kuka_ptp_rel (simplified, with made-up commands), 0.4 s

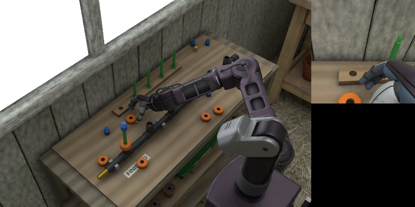R joints 94 50 -116 103 38 -45 122, 589 -169 925, 24 44 -87, 87 -49 0, 56, tips 12 5 104, 20 74 105, 5 74 105, -8 34 55, -18 33 50. Torso joints 659. Base. Camera -64 437 1960, 45 -50 -74, -74 -67 1

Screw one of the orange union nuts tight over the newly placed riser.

PTP_REL {A1 -2.57, A2 -1.66, A3 0.74, A4 -1.70, A5 -2.18, A6 0.17, A7 1.58}
GRIP(41.9)
SET_thumb({thumb_x 0.1, thumb_y 3.5, thumb_z 0.0})
SET_index({index_x 0.0, index_y -4.7, index_z 0.0})
SET_middle({middle_x 0.0, middle_y -5.2, middle_z 0.0})
